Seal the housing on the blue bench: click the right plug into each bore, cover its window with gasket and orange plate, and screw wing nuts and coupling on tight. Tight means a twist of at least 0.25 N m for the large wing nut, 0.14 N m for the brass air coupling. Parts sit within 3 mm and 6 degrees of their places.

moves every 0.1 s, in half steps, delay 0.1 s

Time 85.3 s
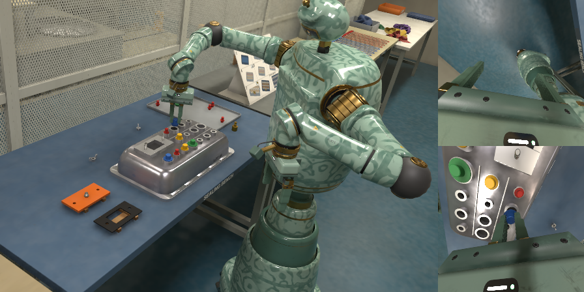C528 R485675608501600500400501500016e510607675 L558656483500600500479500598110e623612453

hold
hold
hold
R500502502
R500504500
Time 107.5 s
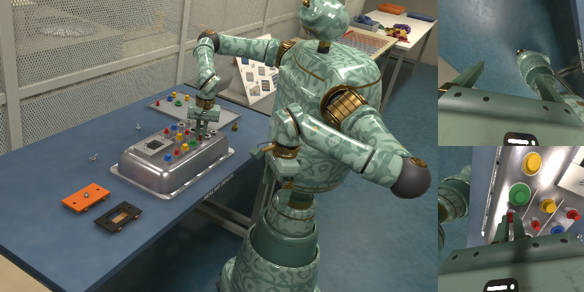C528 R509679593500600500400500499010e507612665 L558656483500600500479500598110e623612453

hold
hold
R500498500
R500496500
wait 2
R500496500500500500512
hold
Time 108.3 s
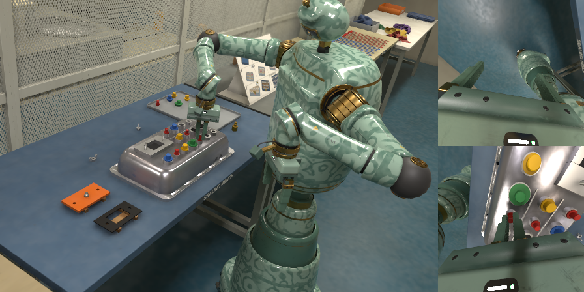C528 R509679593500600500400500500011e507612665 L558656483500600500479500598110e623612453

hold
R502494502
R500472504
R498452514500500500510
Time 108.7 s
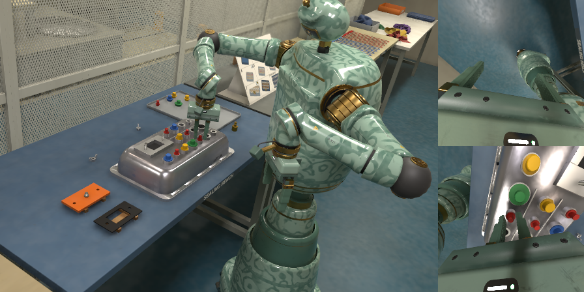C528 R509678593500600500400500500023e508610665 L558656483500600500479500598110e623612453

R494456548500504500500
R493474584500506498500
R489488606500508498500
R487496612500508500500
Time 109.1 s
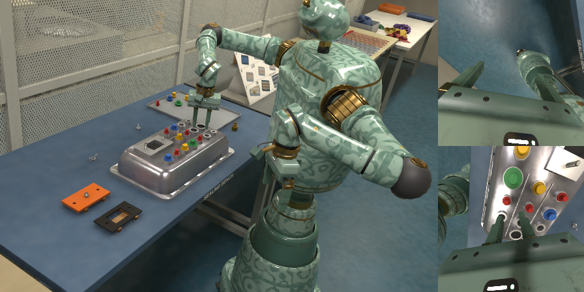C528 R507670605500600500400500503033e513606680 L558656483500600500479500598110e623612453

R487500614502510500500
R487502612502510500500
R487504614502508500500
R487504612502508500500
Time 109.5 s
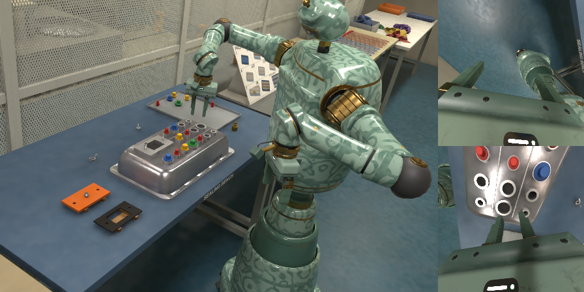C528 R505670626500600500400500509033e522606696 L558656483500600500479500598110e623612453

R485508614502510500500
R485514612500510500500
R487520612502508498500
R487522612502508498500
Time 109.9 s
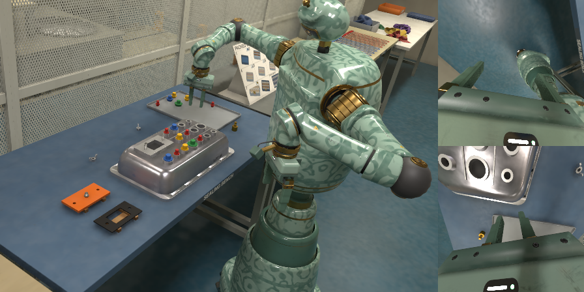C528 R501673653500600499401500516033e542608714 L558656483500600500479500598110e623612453

R487522612502510500500
R487524612502510502500
R487524610502508500500
R487522612502508500500
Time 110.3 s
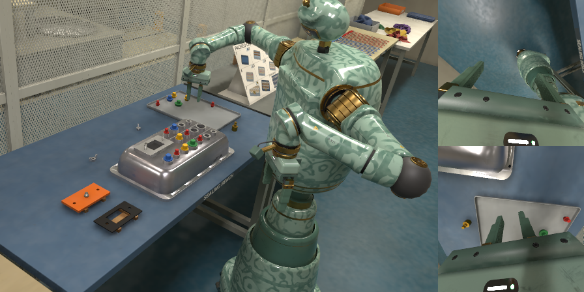C528 R498677673500600499402500522033e553610720 L558656483500600500479500598110e623612453

R485522612502510500500
R487522610502510500500
R487522610502508502500
R485520610502508502500
